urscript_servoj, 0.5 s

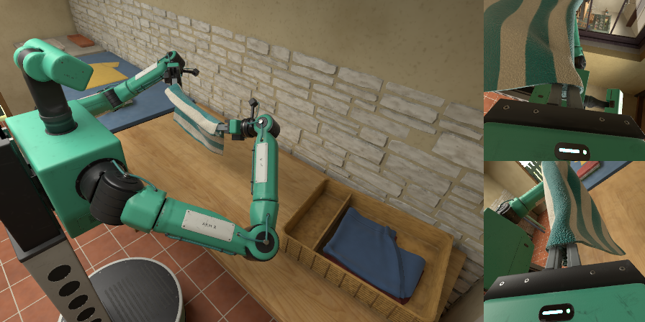R joints 56 44 -35 105 -49 79 -19, 510 -129 354, -28 91 -31, 87 10 -48, 9. L joints 69 40 -44 95 -34 90 30, 504 124 408, -55 -80 -26, -18 -19 97, 8. Torso joints 616. Base. Camera -72 -829 915, 56 55 -62, 72 -70 4
servoj([0.9833, 0.7763, -0.6189, 1.8376, -0.8489, 1.3790, -0.3381]) # right
rq_move(234) # right
servoj([1.1962, 0.6922, -0.7697, 1.6532, -0.5900, 1.5775, 0.5276]) # left
rq_move(235) # left
set_torso([0.616])
set_base([0.000, 0.000, 0.0000])

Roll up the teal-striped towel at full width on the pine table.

servoj([0.9445, 0.8183, -0.5748, 1.9403, -1.0073, 1.2838, -0.4964]) # right
rq_move(243) # right
servoj([1.2322, 0.6798, -0.7494, 1.6741, -0.7325, 1.6439, 0.3282]) # left
rq_move(255) # left
set_base([0.000, 0.000, -0.0001])
